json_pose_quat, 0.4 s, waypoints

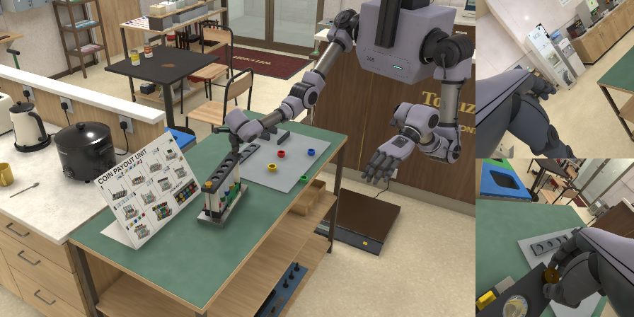R 559 -320 202, 0 0 -100, -63 -78 0, 20, tips 15 29 124, 22 66 125, 5 62 124, -12 43 56, -28 40 50. L 470 294 367, 33 -3 -94, -94 -3 -33, 96, tips 15 12 123, 26 -105 124, 5 -106 125, -16 -106 122, -40 -102 103. Base. Camera 1446 896 1116, -50 -68 -53, -79 61 -3
{"right": {"position": [0.559, -0.320, 0.202], "rotation": [0.001, -0.943, 0.332, 0.002], "gripper": 0.020, "thumb": [0.015, 0.029, 0.124], "index": [0.022, 0.066, 0.125], "middle": [0.005, 0.062, 0.124], "ring": [-0.012, 0.043, 0.056], "little": [-0.028, 0.040, 0.050]}, "left": {"position": [0.470, 0.294, 0.367], "rotation": [0.107, -0.704, 0.690, -0.133], "gripper": 0.096, "thumb": [0.015, 0.012, 0.123], "index": [0.026, -0.105, 0.124], "middle": [0.005, -0.106, 0.125], "ring": [-0.016, -0.106, 0.122], "little": [-0.040, -0.102, 0.103]}, "base": [0.000, 0.000, 0.000]}

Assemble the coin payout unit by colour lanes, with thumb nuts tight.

{"right": {"position": [0.561, -0.322, 0.202], "rotation": [0.000, -0.999, 0.048, 0.006], "gripper": 0.024, "thumb": [0.016, 0.027, 0.124], "index": [0.022, 0.069, 0.125], "middle": [0.005, 0.064, 0.124], "ring": [-0.012, 0.042, 0.056], "little": [-0.027, 0.040, 0.051]}, "left": {"position": [0.470, 0.293, 0.367]}}
